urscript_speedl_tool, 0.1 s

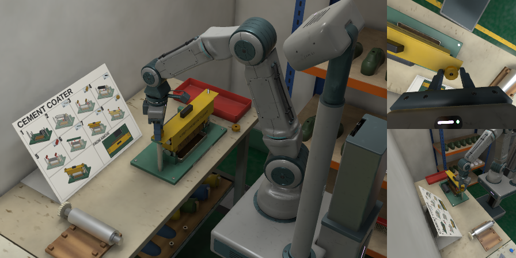R -106 1026 1277, 0 100 0, -6 0 -100, 41. Base. Camera 1208, 0 62 78, 100 -1 0

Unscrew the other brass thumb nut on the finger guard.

speedl(in_tool([0.000, 0.000, 0.000, -0.01, 0.00, -0.23]), a=5)
rq_move(198)
set_base([0.000, 0.000, 0.00])
